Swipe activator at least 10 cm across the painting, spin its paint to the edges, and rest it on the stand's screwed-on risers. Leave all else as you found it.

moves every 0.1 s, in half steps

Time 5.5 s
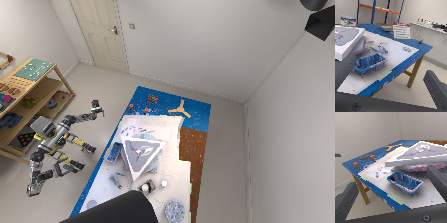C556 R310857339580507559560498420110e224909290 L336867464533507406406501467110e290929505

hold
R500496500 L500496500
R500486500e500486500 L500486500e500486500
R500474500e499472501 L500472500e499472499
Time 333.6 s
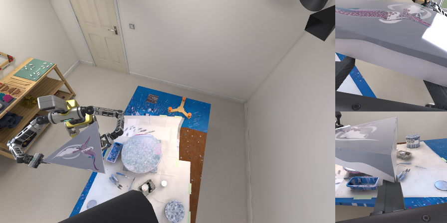C556 R276842337599515492493492401000e169859384 L366843376420523445445507583110e395856472

B498500490
B498500493
B498500495
hold
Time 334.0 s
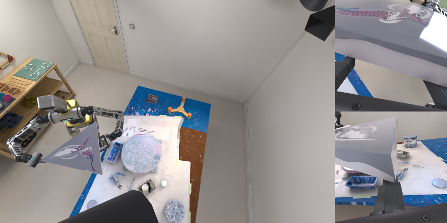C556 R273842338598515490491492401000e166859387 L363843375418523447447507585110e395856470

B500500499
B500500498
B499500495
B498500493
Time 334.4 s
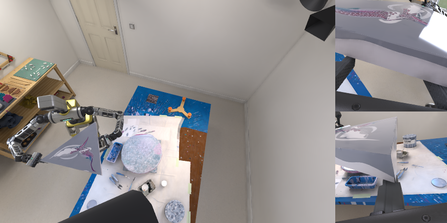C556 R271842338598515489490492401000e166859388 L363843374418523448448507585110e395856469

B497500490
B497500488
B497500487
B496500486
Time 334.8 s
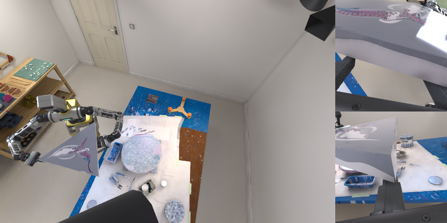C556 R267842339598515485487492401000e163859393 L359843372416523451451507587110e395856465

B496500485
B496500484
B496500483
B495500483
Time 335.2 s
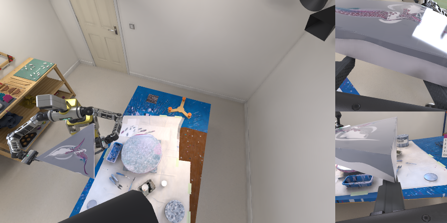C556 R260842341597515481482492402000e158859400 L354843369414523455455507589110e394856461

B495500484
B496500485
B497500486
B497500488
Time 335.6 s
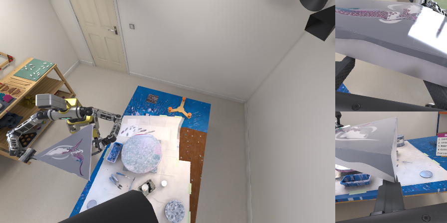C556 R253842343596515476477492403000e155859407 L348843367412523459459507591110e393856457

B497500489
B498500491
B498500494
B499500496
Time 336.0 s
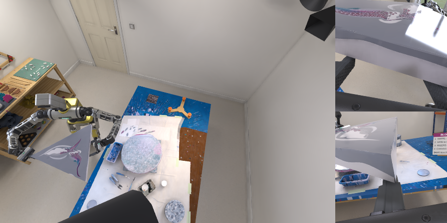C556 R249842345595515473474492404000e153859411 L345843366411523461462507592110e392856454

hold
B500500499
B499500497
B498500494
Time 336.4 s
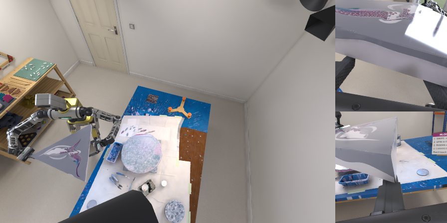C556 R249842345595515473474492404000e152859412 L344843365410523462463507592110e392856453

B498500491
B497500489
B497500488
B496500487
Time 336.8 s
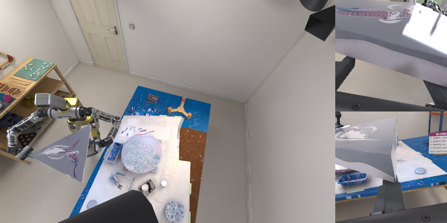C556 R244842347594515470471492405000e150859417 L341843364409523465466507594110e391856451

B496500485
B496500484
B496500483
B495500483
